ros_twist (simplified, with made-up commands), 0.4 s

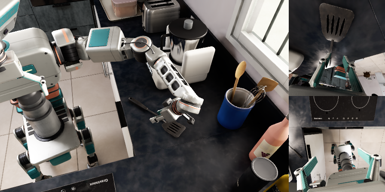R 415 54 348, 0 0 -100, 0 -100 0, 144. L 501 542 60, -53 -22 -82, 39 -92 0, 48. Camera 1029 211 910, -59 30 -75, 46 89 -1

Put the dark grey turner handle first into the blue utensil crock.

right_twist: {linear: {x: 0.000, y: 0.000, z: 0.000}, angular: {x: 0.00, y: 0.00, z: 0.00}}
right_gripper: {position: 0.144}
left_twist: {linear: {x: -0.020, y: 0.023, z: -0.068}, angular: {x: 0.00, y: 0.00, z: -0.01}}
left_gripper: {position: 0.048}
